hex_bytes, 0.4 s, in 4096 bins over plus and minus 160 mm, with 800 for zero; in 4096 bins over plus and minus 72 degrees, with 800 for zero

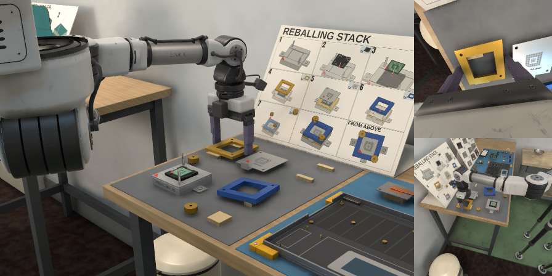R 38 450 1179, 0 100 0, 68 0 -74, 96. Base. Camera 471, -2 34 94, 100 5 0

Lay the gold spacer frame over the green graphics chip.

80080080080080080047F800800800
